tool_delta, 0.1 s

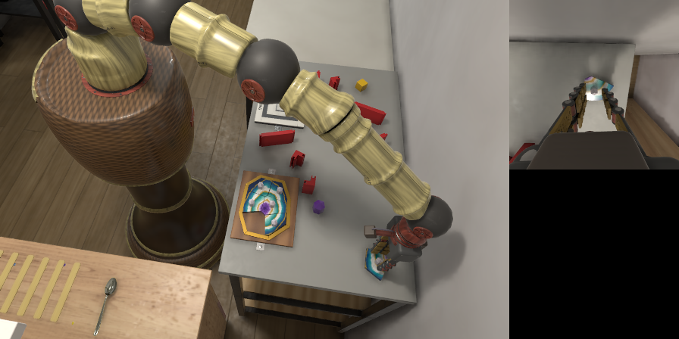R 339 894 260, -1 100 0, -9 0 -100, 33. Base. Camera 1792, 0 86 51, 100 0 0

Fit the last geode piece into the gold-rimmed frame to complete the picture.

R500501511500500500467 B500500500
